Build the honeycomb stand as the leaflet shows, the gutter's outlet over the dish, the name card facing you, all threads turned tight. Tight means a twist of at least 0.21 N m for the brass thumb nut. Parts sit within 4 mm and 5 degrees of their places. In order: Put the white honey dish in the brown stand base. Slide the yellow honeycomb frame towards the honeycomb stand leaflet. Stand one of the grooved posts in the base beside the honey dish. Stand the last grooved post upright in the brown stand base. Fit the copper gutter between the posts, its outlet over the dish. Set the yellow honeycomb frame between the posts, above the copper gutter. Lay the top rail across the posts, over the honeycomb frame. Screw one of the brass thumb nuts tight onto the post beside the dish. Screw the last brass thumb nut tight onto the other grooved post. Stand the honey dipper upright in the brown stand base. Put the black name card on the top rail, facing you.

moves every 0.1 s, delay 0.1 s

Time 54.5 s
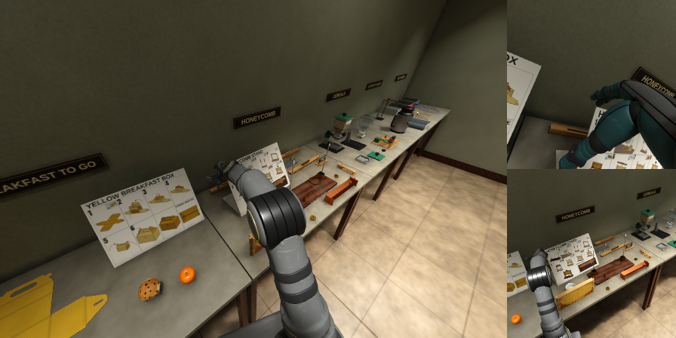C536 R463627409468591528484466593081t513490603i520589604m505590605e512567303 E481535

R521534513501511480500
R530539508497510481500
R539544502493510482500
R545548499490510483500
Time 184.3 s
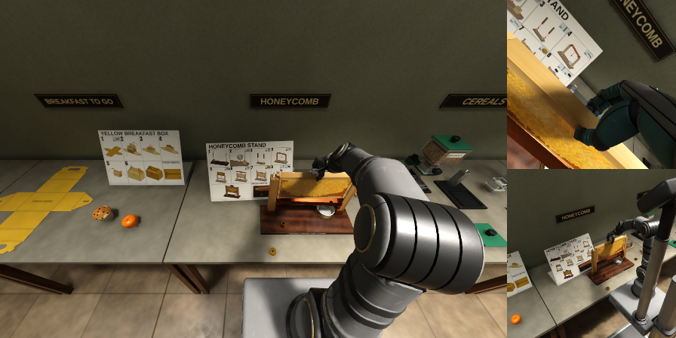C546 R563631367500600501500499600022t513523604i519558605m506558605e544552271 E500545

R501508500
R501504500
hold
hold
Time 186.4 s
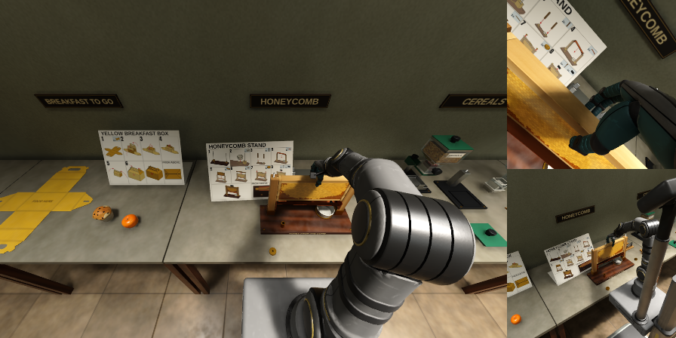C546 R563634367500600501500499600042t513512604i520567605m505567605e544552274 E500545

R503479506500500502500t499495500i500505500m500505500
R505476513500500503500t499494500i500506500m500506500
R510477524500499505500
R513482534500499507500t500497500
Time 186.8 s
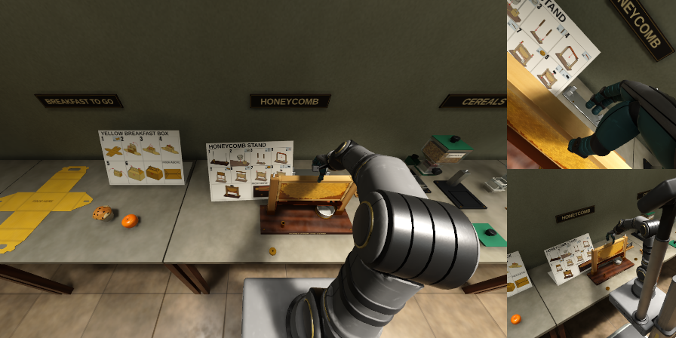C546 R564627369498600501500499600051t513508605i520571606m505571605e544552273 E500545

R516487540499498508500
R516493542499498508500
R515497538500498507500
R512499530500499506500
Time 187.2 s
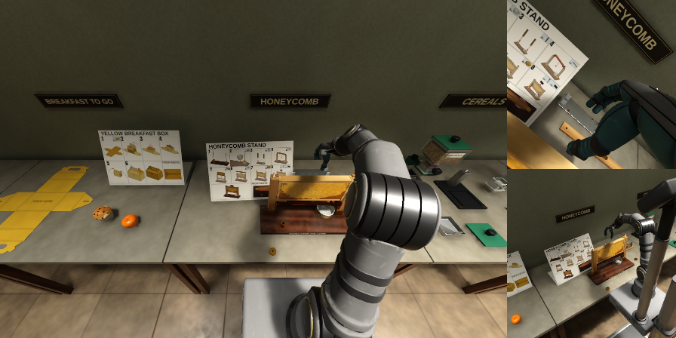C546 R568623381490599500498500600054t513506605i520572606m505572605e547556283 E500545

R508500520
hold
hold
hold
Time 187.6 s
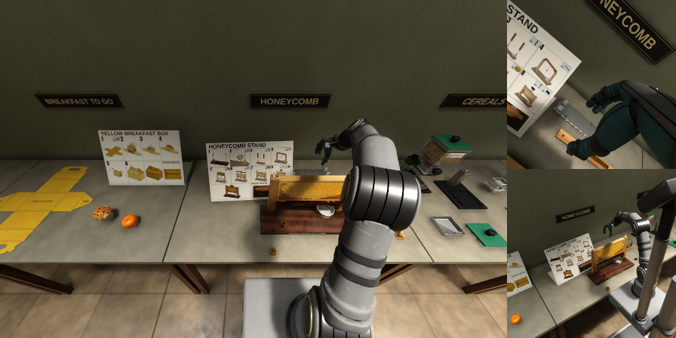C546 R570623387486599499498500600054t513506605i520572605m505572605e549560291 E500545

hold
B500499500
B502493500
B506481499
B511467499
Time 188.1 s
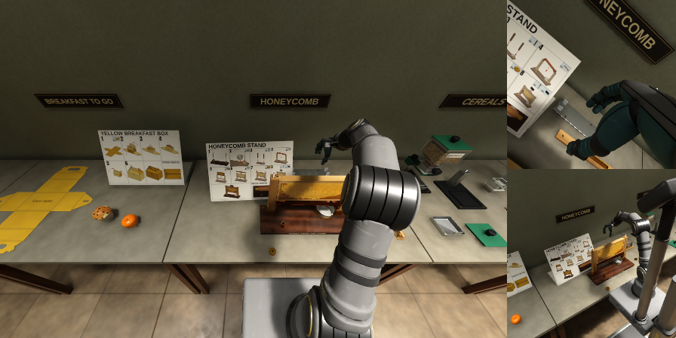C546 R570623387486599500498500600054t513506605i520572605m505572605e550560292 E500545

R504501502500499501500 B514455498
B517447498
B519442498
R500499501500500500500 B520440498
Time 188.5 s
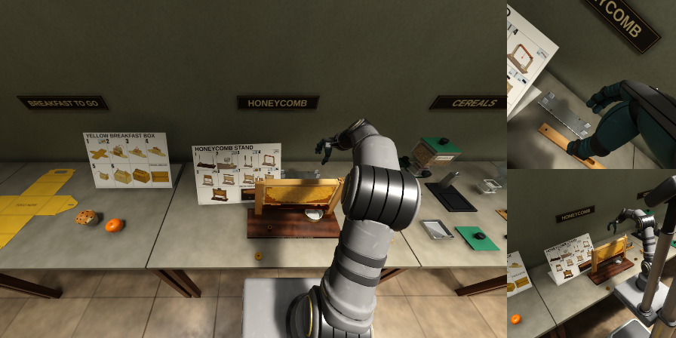C546 R571623387485599500497500600054t513506605i520572606m505572605e550560292 E500545

B518441498
R501499500 B517447498
B514456498
B511467499
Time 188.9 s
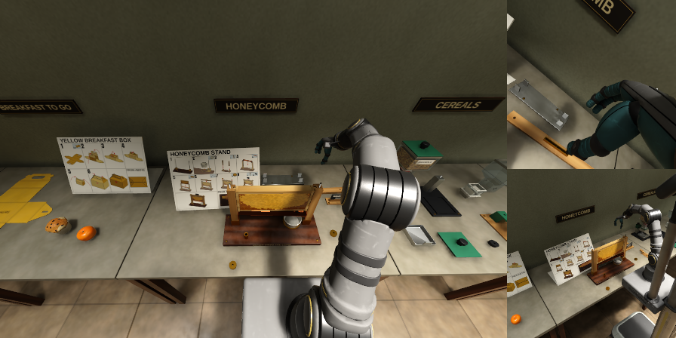C546 R570623387485599500497500600054t513506605i520572606m505572605e549560292 E500545

B506480499
hold
hold
hold
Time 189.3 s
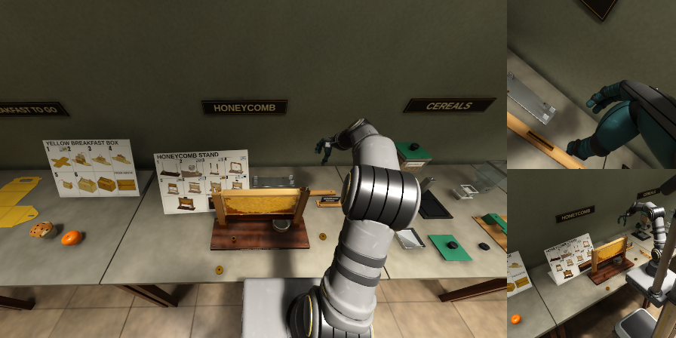C546 R570623387485599500497500600054t513506605i520572605m505572605e548560291 E500545

hold
hold
R501505501
R500511502
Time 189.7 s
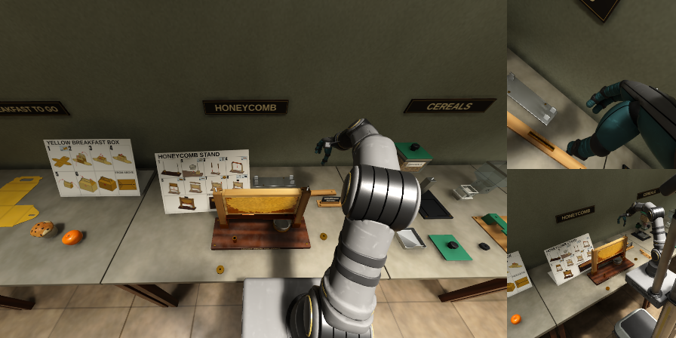C546 R570623387485599500497500600054t513506605i520572605m505572605e549560292 E500545

R500522504500500501500
R501533506
R501546509500499502500
R502555511500499502500
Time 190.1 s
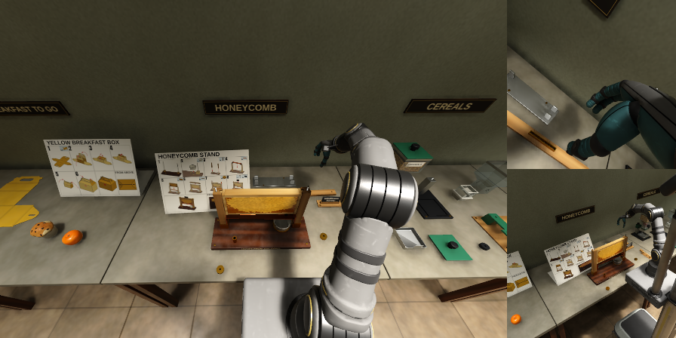C546 R570629388485599500497500600054t513506605i520572605m505572605e550561294 E500545

R502563512500499502500
R502567512500499502500
R502568512500499502500
R502568512500499502500
